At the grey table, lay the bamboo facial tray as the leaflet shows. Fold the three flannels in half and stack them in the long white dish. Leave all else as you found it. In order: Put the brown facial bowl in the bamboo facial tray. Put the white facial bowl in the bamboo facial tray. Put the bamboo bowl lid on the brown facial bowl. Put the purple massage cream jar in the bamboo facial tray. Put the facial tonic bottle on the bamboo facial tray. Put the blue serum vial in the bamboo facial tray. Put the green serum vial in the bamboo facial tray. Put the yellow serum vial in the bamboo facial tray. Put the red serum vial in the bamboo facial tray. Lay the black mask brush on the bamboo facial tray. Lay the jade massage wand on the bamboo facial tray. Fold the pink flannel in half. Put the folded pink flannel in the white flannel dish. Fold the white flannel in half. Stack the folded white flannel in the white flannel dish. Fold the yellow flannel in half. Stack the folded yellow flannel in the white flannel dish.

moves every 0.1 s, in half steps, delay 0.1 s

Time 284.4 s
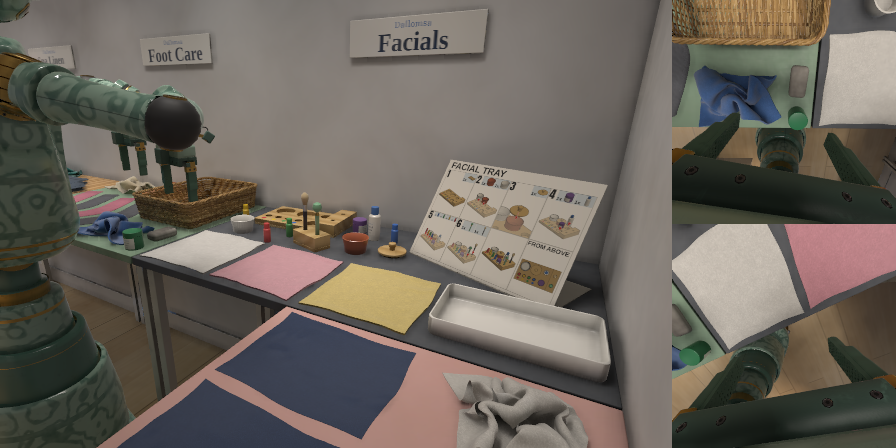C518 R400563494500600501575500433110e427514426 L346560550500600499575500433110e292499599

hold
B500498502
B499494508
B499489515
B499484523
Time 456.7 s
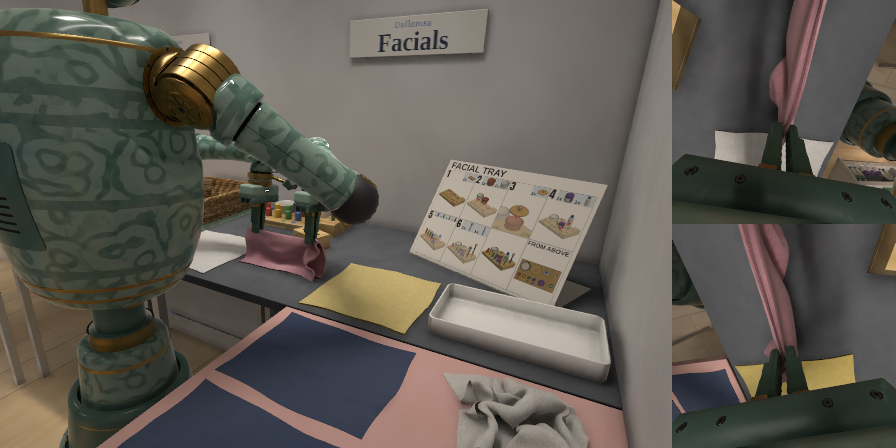C518 R482593490491599485549517586007e505548428 L445594510491599486451483414007e379534532

R515522520496500500500 L511522521496500502500
R513522521496500500500e480516520 L511522521496500502500
R513522521496500502500 L511522521496500502500
R514524518496500502500 L511524521496500502500
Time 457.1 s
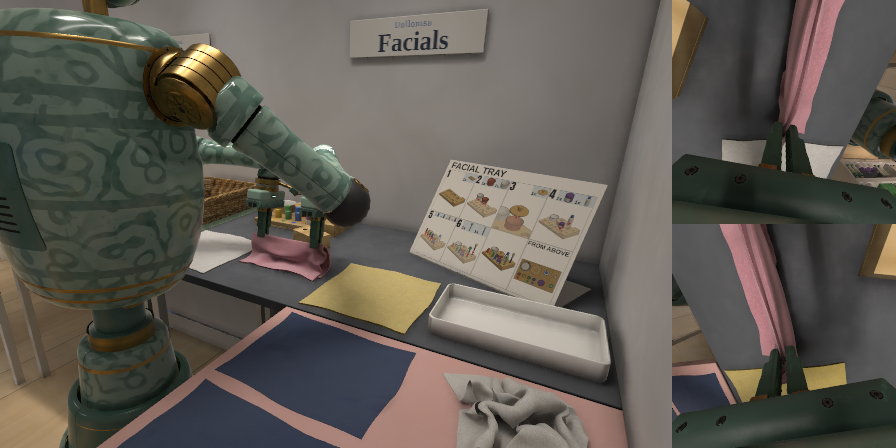C518 R484598495489598482548521585007e501551433 L448599515489598482452479415007e381536529

R514524518496500500500 L511524521496500502500
R512522519 L511524521
R512522519498502500500 L510524519498500500500
R514524518498502500500 L510524519498500502500
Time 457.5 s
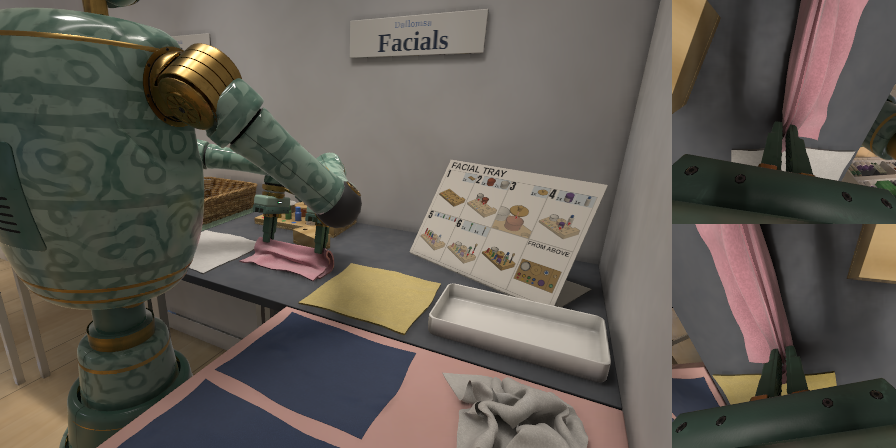C518 R487603499488597479548524584007e498552438 L451604519488597479452476416007e386537525

R514524518498500500500 L511524521498500502500
R512520515498500500500 L508522517
R507514511 L505516511500500500500
R505508507 L503510508
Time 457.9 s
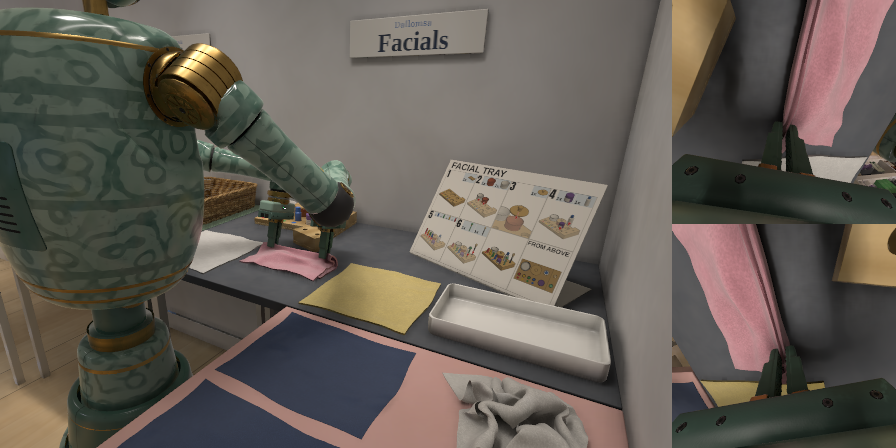C518 R489608503487597478548526584007e494553442 L453609523487596477452474416007e391536519

R504504503 L501506506
R504502502
hold
hold
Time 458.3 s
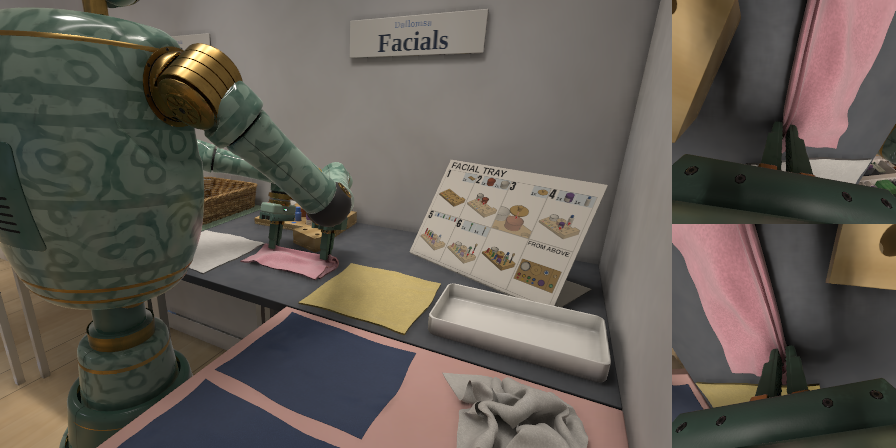C518 R490609504487597478548526584007e494553443 L453610523487597477452474416007e392536519

hold
R502500502498500500508 L501498506500500502509
R505500505498500500518 L503498510500500502519
R505496509 L507496509
R505494511 L507494509
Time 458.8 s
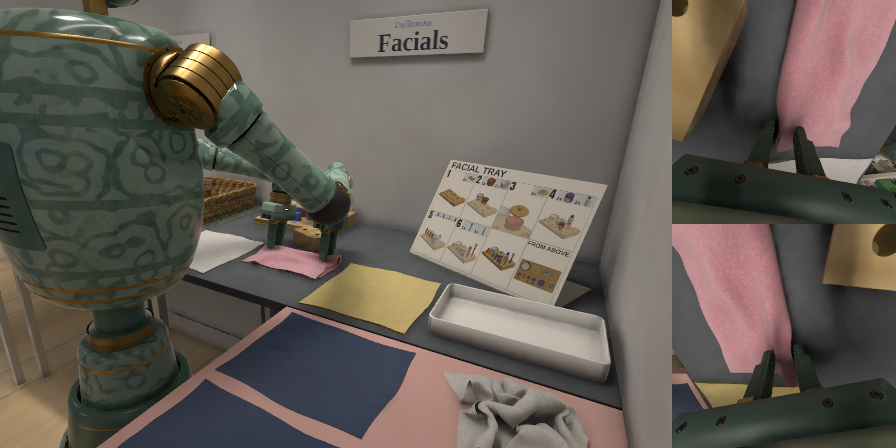C518 R491609505487596477548527583025e494553445 L454610525486596477452474416026e395535517

R503492508 L503490506
R502488504 L500482504
R502480504 L498466504
R503470506 L493452505
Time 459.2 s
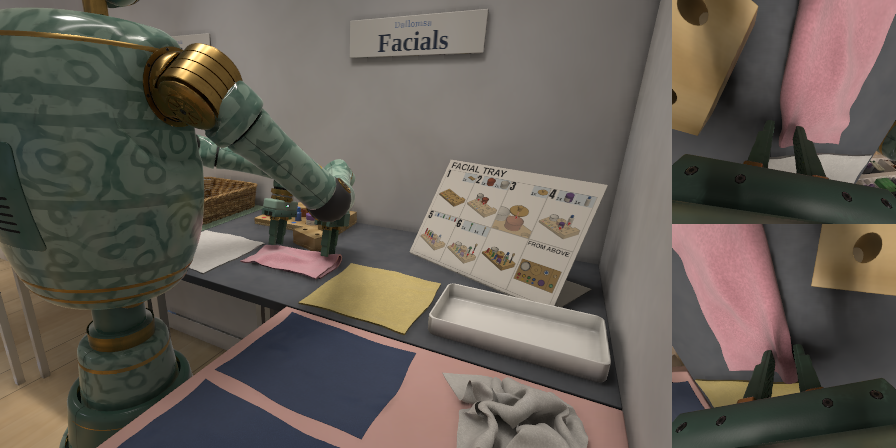C518 R491606506487596477548526583025e494551446 L454605526487597478452474416026e394533519

R503462506502500498500 L481440508504500498500
R502456504504500498504 L465430512507500495504
R500458500506500497500e515492490 L450434516509498495500
R498464496509500495510 L439444515509498495509
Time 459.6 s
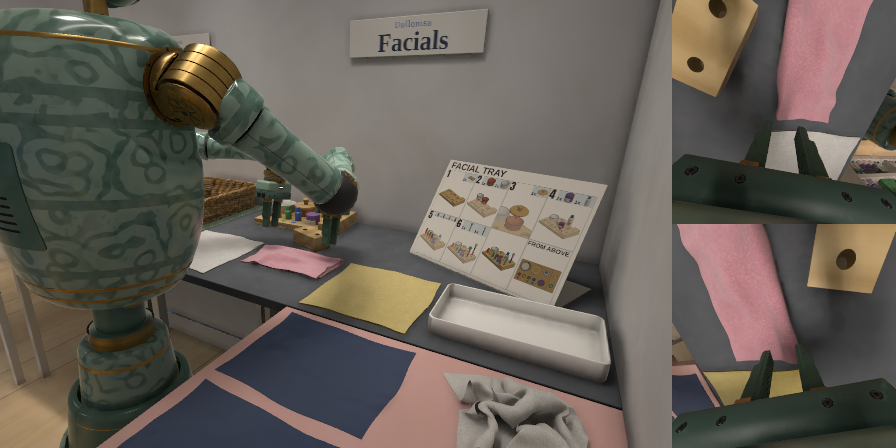C518 R492597507489597480549523584029e498548445 L447591529490598483452480415030e380532532

R497472494509498495500 L431456512509500495500
R497476492509500495508 L423462513509500495509
R495482491509500495500 L419472514510498497500
R495484489507500495506 L417478512510498497506
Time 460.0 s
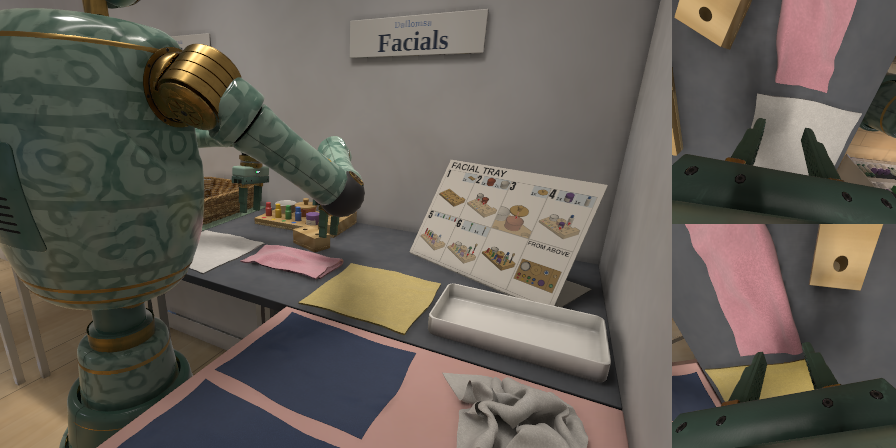C518 R492592506493599488549514586048e501548440 L431583532495599491452490413048e361529543

R492488487507500495500 L417484512508500497500
R492490487507500495500 L415488512506500497500
R492492485506500497500 L415492510506498499500
R492494485506498497500 L415494510506498499500
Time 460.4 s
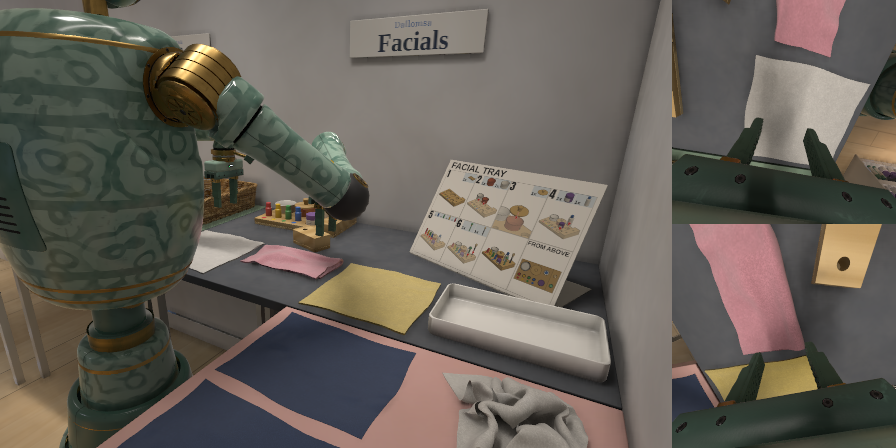C518 R490590503497600494550507586054e503548435 L413580535498600497453497412054e341527547

R492496485506498497500 L415498510504500500500
R492498483506500497500 L413500510504500500500
R492498483504500498500 L412502508
R492498483504500498500 L416504506500500500500
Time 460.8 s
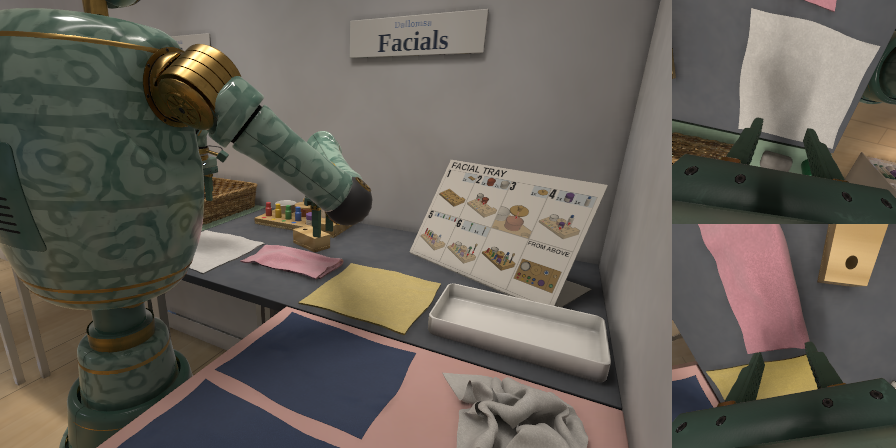C518 R489589500499600498549503587054e503549432 L396580537500600500453500412054e326526547

R492500485 L428504507
R495500491 L446502504
R497502492500500500500 L464502504
L478502503
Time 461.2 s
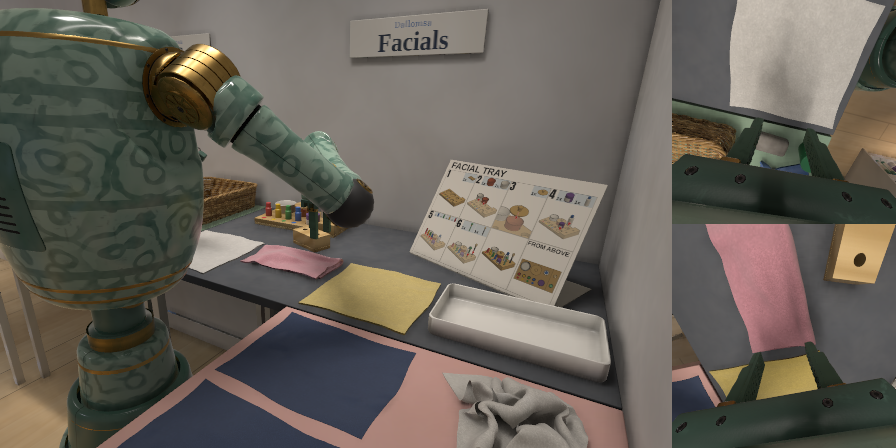C518 R487589497500600499550501587054e504549428 L382580538500600500453500412054e310524542

hold
hold
hold
hold
R498498498
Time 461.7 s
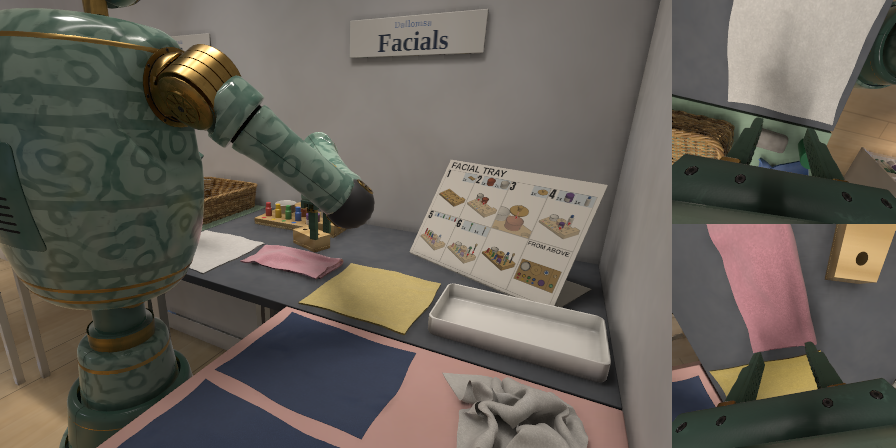C518 R487589497500600499550501587054e504549428 L380581539500600500453500412054e307523541

hold
R500500498
hold
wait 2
R502500498502496500500
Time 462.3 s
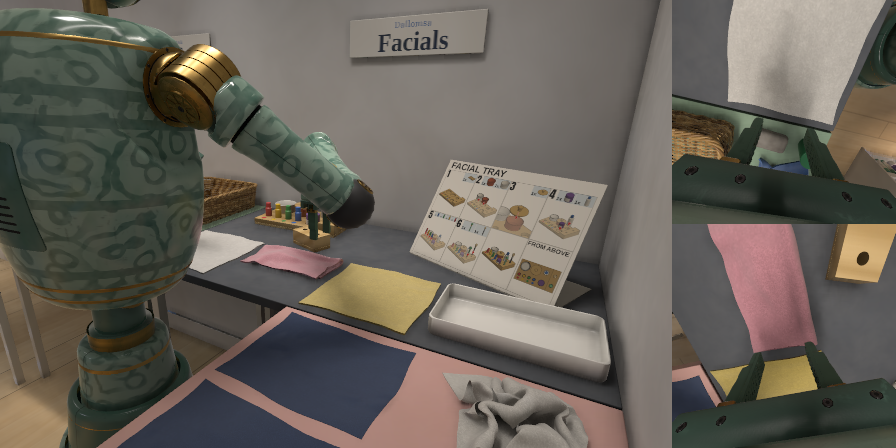C518 R487589497500600499550501587054e504549428 L380581539500600500453500412054e307523541

R502502498502492500500
R502504498500488500500e492510497
R504504498500482500500
R504506498502474500500
